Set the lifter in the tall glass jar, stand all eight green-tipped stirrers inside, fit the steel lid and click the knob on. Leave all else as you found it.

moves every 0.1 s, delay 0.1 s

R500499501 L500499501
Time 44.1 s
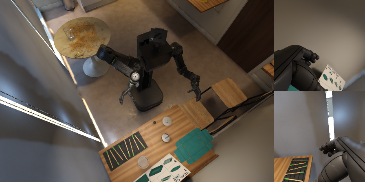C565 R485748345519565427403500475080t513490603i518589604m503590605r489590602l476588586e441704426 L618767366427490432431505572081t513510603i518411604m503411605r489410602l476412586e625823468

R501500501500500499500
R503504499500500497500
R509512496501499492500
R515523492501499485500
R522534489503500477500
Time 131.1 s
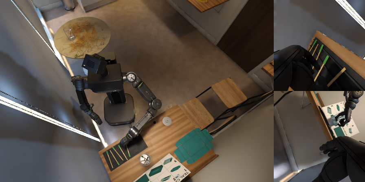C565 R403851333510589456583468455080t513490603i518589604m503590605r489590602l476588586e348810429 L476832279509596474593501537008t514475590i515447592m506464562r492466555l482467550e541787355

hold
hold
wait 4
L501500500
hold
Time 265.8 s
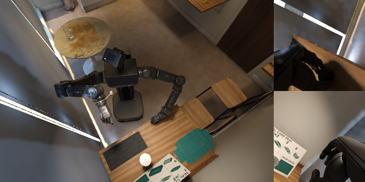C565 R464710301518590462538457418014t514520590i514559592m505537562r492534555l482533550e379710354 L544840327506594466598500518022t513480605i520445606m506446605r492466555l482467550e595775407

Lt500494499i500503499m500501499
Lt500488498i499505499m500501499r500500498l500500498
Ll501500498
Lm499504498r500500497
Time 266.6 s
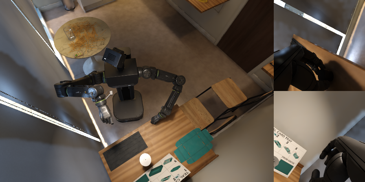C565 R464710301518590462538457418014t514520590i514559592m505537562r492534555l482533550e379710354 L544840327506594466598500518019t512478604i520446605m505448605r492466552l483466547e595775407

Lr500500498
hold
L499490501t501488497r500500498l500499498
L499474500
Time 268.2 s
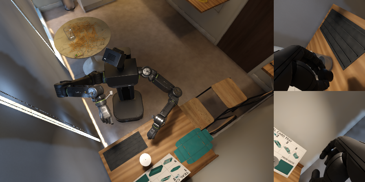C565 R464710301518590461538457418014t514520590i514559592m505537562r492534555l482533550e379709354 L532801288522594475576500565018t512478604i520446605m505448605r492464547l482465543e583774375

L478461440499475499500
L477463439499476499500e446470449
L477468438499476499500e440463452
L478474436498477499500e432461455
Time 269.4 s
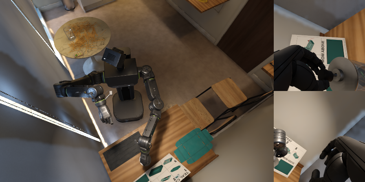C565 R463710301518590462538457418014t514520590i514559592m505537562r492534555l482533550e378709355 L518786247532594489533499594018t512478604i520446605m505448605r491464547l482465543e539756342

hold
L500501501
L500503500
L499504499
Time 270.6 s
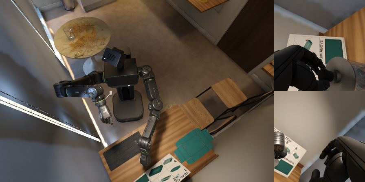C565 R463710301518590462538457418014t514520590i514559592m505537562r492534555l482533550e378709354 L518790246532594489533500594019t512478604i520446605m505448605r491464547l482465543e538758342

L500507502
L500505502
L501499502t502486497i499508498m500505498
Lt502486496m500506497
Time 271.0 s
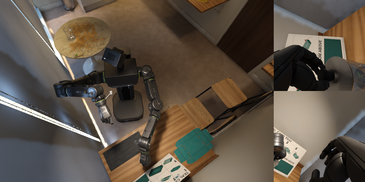C565 R463710301518590461538457418014t514520590i514559592m505537562r492534555l482533550e378709354 L517791246532594488533500594019t512478604i520446605m505448605r491464547l482465543e538759342

L501499501i499509497
Lt502486496m500506498
hold
hold
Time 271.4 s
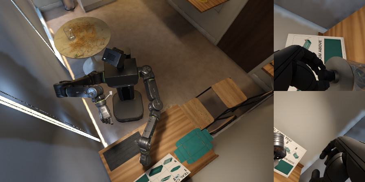C565 R463710300518590462538457418014t514520590i514559592m505537562r492534555l482533550e378709354 L518791246532594489533500594018t512478604i520447605m505448605r491464547l482465543e538759342

L501496502t502488497i498507498m500504498
L501493502
L502490502
L502489502i499507498
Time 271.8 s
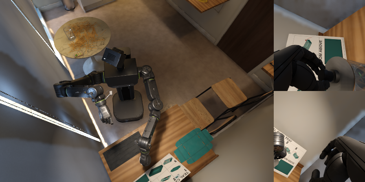C565 R463710300518590462538457418014t514520590i514559592m505537562r492534555l482533550e378709354 L518790246532594489533500594019t512479604i519446605m505448605r491464547l482465543e538758342

hold
L501495502
hold
hold
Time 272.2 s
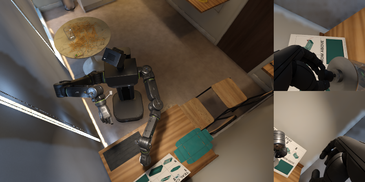C565 R463710301518590462538457418014t514520590i514559592m505537562r492534555l482533550e378709355 L518788246532594489533500594019t513478604i520446605m505448605r491464547l482465543e538757342

hold
hold
hold
L501499503
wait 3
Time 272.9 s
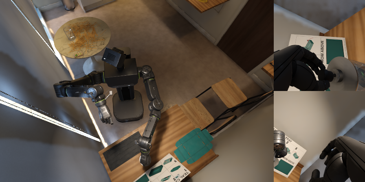C565 R463710301518590462538457418014t514520590i514559592m505537562r492534555l482533550e378709354 L518788246532594489533500594019t513478604i520446605m505448605r491464547l482465543e538757342

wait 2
L499500501
L498501501
L498503501
L499505502
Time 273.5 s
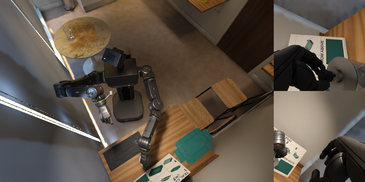C565 R463710301518590462538457418014t514520590i514559592m505537562r492534555l482533550e378709354 L518788246532594489533500594019t513478604i520446605m505448605r491464547l482465543e538757342

L500506502
L500507502
L501507502
L501507502
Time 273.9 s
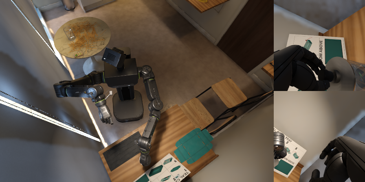C565 R463710301518590462538457418014t514520590i514559592m505537562r492534555l482533550e378709354 L518790246532594489533500594019t513478604i520446605m505448605r491464547l482465543e538758342

L501506502
L500499502
Lt502486496i499508497
hold
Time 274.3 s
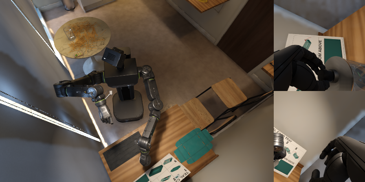C565 R463710301518590461538457418014t514520590i514559592m505537562r492534555l482533550e378709354 L517791246532594489533500594019t512478604i520447605m505448605r491464547l482465543e538759342

hold
hold
hold
Lt502487497
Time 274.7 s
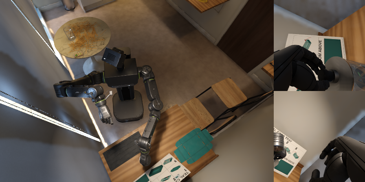C565 R463710301518590462538457418014t514520590i514559592m505537562r492534555l482533550e378709354 L518791246532594489533500594018t512478604i520446605m505448605r491464547l482465543e538759342

Lt501494499i499504499m500502499
Lt500501500i500499500m500499500
hold
Lt500501500i500498500m500498500
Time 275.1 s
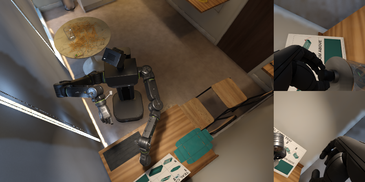C565 R463710301518590462538457418014t514520590i514559592m505537562r492534555l482533550e378709354 L517791246532594489533500594022t512480604i520445605m505447605r491464547l482465543e538759342

Lt500502500i500498500m500498500
Lt500503500i500497500m500497500
Lt500504500i500497500m500497500
Lt501501500i500497500m500495500r500501504l500501503
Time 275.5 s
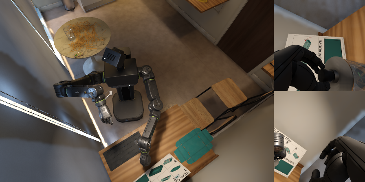C565 R463710301518590462538457418014t514520590i514559592m505537562r492534555l482533550e378709354 L517791246532594489533500594026t512482604i520443605m505444605r491464547l482465543e538759342

Li500497500r500501503
Lm500497500r500502506l501502505
L501498502501500504500r500500503l500501502
L502495501503500509500m500499500r500500503
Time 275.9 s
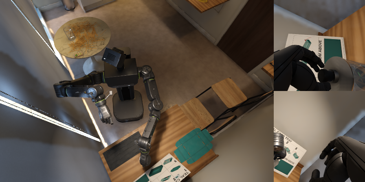C565 R463710301518590462538457418014t514520590i514559592m505537562r492534555l482533550e378709354 L517791246531594489533500594031t513482604i520439605m505440605r492466552l482467547e538759342

L503492501505500515500r500500502l500500501
L504490501506500518500r500501503
L505490501507500520500r500500501
L506490501507500520500r500500501l500500501
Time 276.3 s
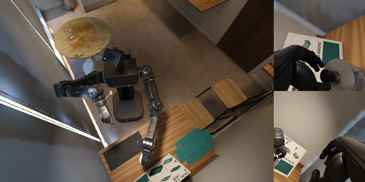C565 R463710301518590462538457418014t514520590i514559592m505537562r492534555l482533550e378709354 L518789246517598494533500594031t513482604i520439605m505439605r492466555l482467548e537758342

L504492502505500516500l500500501
L502495503503500510500
Ll501500501
hold
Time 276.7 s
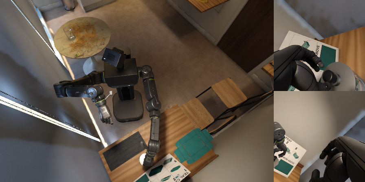C565 R463710301518590462538457418014t514520590i514559592m505537562r492534555l482533550e378709354 L519787245501600500533500594031t513482604i520439605m505439605r492466555l482467549e533753341

hold
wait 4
L500500504
hold
hold
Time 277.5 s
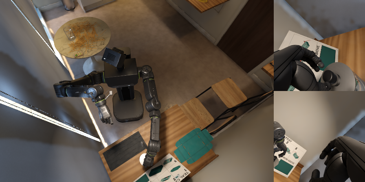C565 R463710301518590462538457418014t514520590i514559592m505537562r492534555l482533550e378709354 L519787246500600500533500594031t513482604i520439605m505439605r492466555l482467549e532753341

hold
hold
Lt500497500i500502500m500503500
Lt500495500i500504500m500504500
Lm500504500
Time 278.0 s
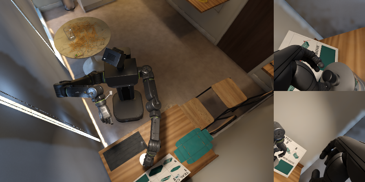C565 R463710301518590462538457418014t514520590i514559592m505537562r492534555l482533550e378709354 L519787246500600500533500594028t513481604i520440605m505440605r492466555l482467549e533753341

Lt500496500i500504500m500504500
Lt500496500i500504500m500504500
Li500504500m500504500
Lt500497500i500504500m500504500
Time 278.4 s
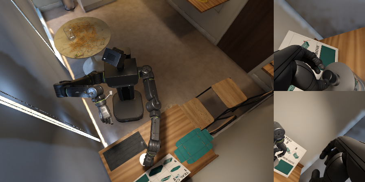C565 R463710301518590462538457418014t514520590i514559592m505537562r492534555l482533550e378709354 L519787246500600500533500594018t513476604i520445605m505446605r492466555l482467549e533753341

Lt500496500i500504500m500504500
Li500504500m500504500
Lt500496500i500504500m500505500
Lt500496500i500504500m500505500
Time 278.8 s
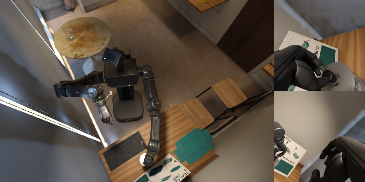C565 R463710301518590462538457418014t514520590i514559592m505537562r492534555l482533550e378709354 L519787246500600500533500594009t513472604i520450605m505450605r492466555l482467549e533753341

Lt500496500i500504500m500505500
Lt500496500i500504500m500505500
Lt499496500i500505500m500504500
Lt499496500i500504500
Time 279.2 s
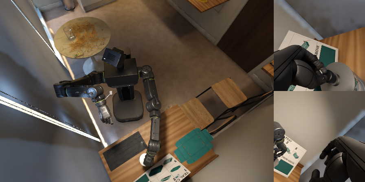C565 R463710301518590462538457418014t514520590i514559592m505537562r492534555l482533550e378709354 L519787246500600500533500594000t513467604i520455605m505457605r492466555l482467549e533753341

Lt500499500i500501500
Lt501493498i499503499m500504499r500500499
Lt501487495i498506498m499507497r500500497l500500498
Lt502482492i498509496m499509495
Lt501492497i499504498m500504497l501500498
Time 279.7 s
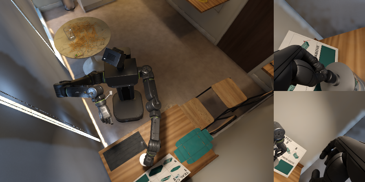C565 R463710301518590462538457418014t514520590i514559592m505537562r492534555l482533550e378709354 L519787246500600500533500594000t513464604i520458605m505459605r492466554l482467548e533753341

Lt500498499i500501499m501501499r500500498l500500498
L500501503r500500498
L500503503r500500498l500500498
L500506503r500499499
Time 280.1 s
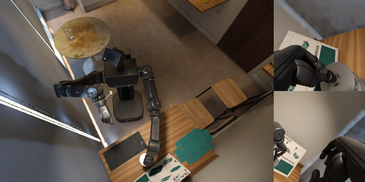C565 R463710301518590462538457418014t514520590i514559592m505537562r492534555l482533550e378709354 L519787246500600500533500594000t513464604i520457605m506459605r492466551l482467546e533753341

L500508503t500497499
L501510503t500493498i499504499m499503498l500500501
L501512503t501487495i498507498m499506497l500499500
L501513502t502483493i497508497m499508496r500499498l500499499
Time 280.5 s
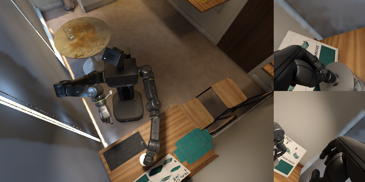C565 R463710301518590461538457418014t514520590i514559592m505537562r492534555l482533550e378709354 L518788246500600499533501594000t513464604i520458605m505459605r492465551l482467546e534754341

L501514502
L502514502l500499498
Lr500499498
hold
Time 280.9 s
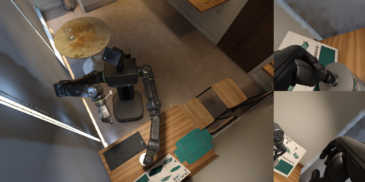C565 R463710301518590461538457418014t514520590i514559592m505537562r492534555l482533550e378709354 L518788246500600498533502594000t513463604i519458605m506460604r492464549l482465544e534755341

Li498508496
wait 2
L502505501t502486494i499508497m498506497
L502498501t501495497i500501499m499499499r500501501l500500501
L502496501t500511501i501488501m501487501r500501503l500501502
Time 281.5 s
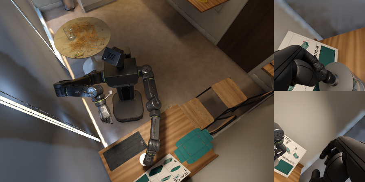C565 R463710301518590461538457418014t514520590i514559592m505537562r492534555l482533550e378709354 L518788246500600499533501594000t513462603i520458605m505460604r492464548l482465543e534755341

Lt499520501i502481501m501480501r500502504l501503505
L500497504t499520501i502483500m501482501l501502505
L499497505i500486499m499488500
L499498505i499495500r500500502l500500502
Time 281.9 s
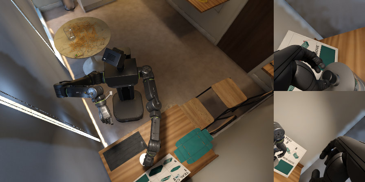C565 R463710300518590462538457418014t514520590i514559592m505537562r492534555l482533550e378709354 L518787246500600500533500594026t512480604i521441605m506442605r492466552l482467548e534754341

L499500504
L500504503l500500501
L500508503r500500502
L501511503
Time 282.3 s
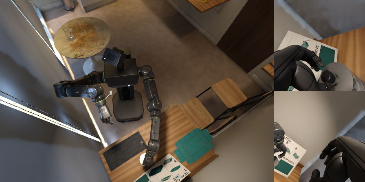C565 R463710301518590462538457418014t514520590i514559592m505537562r492534555l482533550e378709355 L518788246500600500533500594033t512483604i520437606m505438605r492466553l482467550e535755341

L500511503
L500508503r500500501
hold
hold
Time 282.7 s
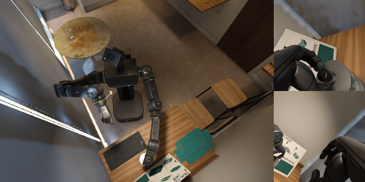C565 R463710301518590462538457418014t514520590i514559592m505537562r492534555l482533550e378709355 L518791246500600500533500594033t512484604i520437606m505438605r492466555l482467550e536757341

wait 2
Lt500498500i500504499m500502500
Lt500496500i500506499m500505500
Li500505500
Lt500496500i500504500m500505500
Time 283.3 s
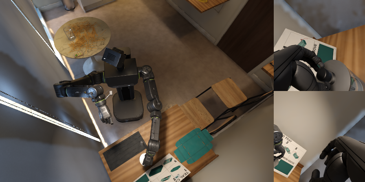C565 R463710301518590462538457418014t514520590i514559592m505537562r492534555l482533550e378709354 L518791246500600500533500594029t512482604i520441605m505440605r492466555l482467550e536758341

Li500504500m500505500
Lt500497500i500505500m500505500
Lt500497500i499500500m500505500
Li499501499m500501499
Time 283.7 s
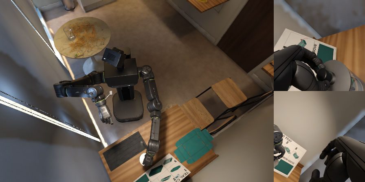C565 R463710301518590462538457418014t514520590i514559592m505537562r492534555l482533550e378709354 L518791246500600500533500594021t512479604i520445605m505446605r492466555l482467550e536757341

Lt501489498i499504499m500503498r500500498l500500498
Lt501485496i499507498m500506497
Lt501489497i499505499m500505498r500500498l501500498
Lt501488497i499507499m500507498r500500498l501499498
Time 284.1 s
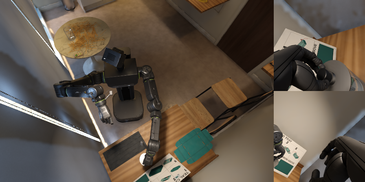C565 R463710301518590462538457418014t514520590i514559592m505537562r492534555l482533550e378709354 L518791246500600500533500594019t513477604i520445605m505446605r492466554l482467548e536758341

Lr499500498
Lt501487497i499508498r499500498l500500498
Lt501486496r500500498l500500498
Lr500500498
Lr500500498l500500498
L500498503t501485496m500507497r500500498
L500497503r500499498l500499499
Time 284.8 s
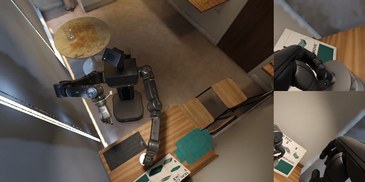C565 R463710301518590462538457418014t514520590i514559592m505537562r492534555l482533550e378709354 L518791246500600500533500594019t513477604i520446605m505447605r492466549l482467544e536757341

L500496502t501484495l500499499
L500496502
Lm499508497r500499499l500499499
Lt502483494i499509497
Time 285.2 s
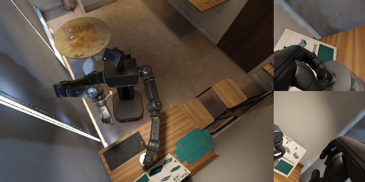C565 R463710300518590462538457418014t514520590i514559592m505537562r492534555l482533550e378709355 L518791246500600500533500594018t512477604i520446605m506447605r492465548l482466543e535757341

hold
L500498503
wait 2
L500500503
L500502503
